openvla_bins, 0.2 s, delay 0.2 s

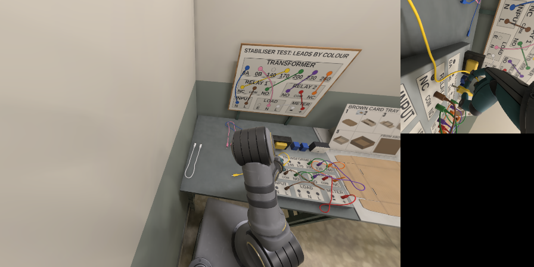R 441 171 705, 82 43 39, 10 -76 64, 1, tips 14 30 91, 21 48 90, 5 38 53. Base. Camera 765, 0 -64 -77

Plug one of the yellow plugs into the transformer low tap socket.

171 115 126 128 147 151 0 129 127 129 127 129 129 128 128 128 128 128 128
